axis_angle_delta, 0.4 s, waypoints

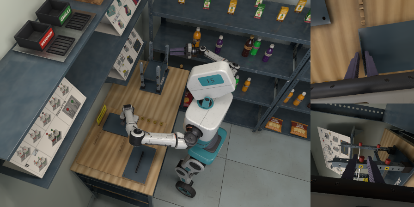R 570 -465 216, 86 50 -9, -9 -2 -100, 32. L 515 225 36, 0 0 -100, 97 25 0, 18. Base. Camera -130 882 1727, 30 -46 -83, -85 -53 -1

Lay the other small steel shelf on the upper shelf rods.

right position: 0.0 0.0 0.0
left position: -0.1 0.0 -0.1; rotation: -0.53 0.78 -0.34 0.1; gripper: 0.0
base: 0.0 0.0 0.0
